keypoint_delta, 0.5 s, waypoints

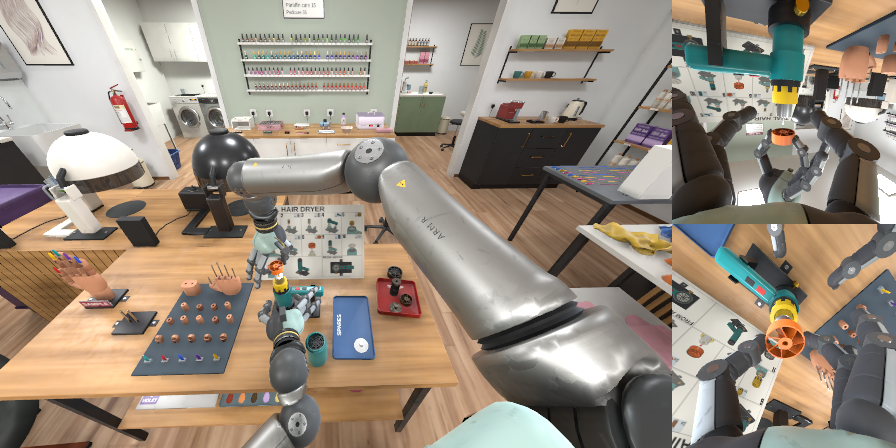R -181 507 474, 1 100 0, -69 0 -72, 34, tips 0 -26 144, 23 78 145, 0 26 146, -23 78 145. L -153 573 393, -27 34 90, -96 -1 -28, 61, tips 0 40 145, 23 -101 131, 0 -39 147, -23 -101 131. Base. Head -24 36. Camera 729, 0 59 80, 100 0 0

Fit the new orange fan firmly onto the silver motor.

R501504502490501488511501509t500542476i500500500m500440455r500500500 L501500500495499499504500501t500500500i500498498m500500500r500498498 B500500500 E501500
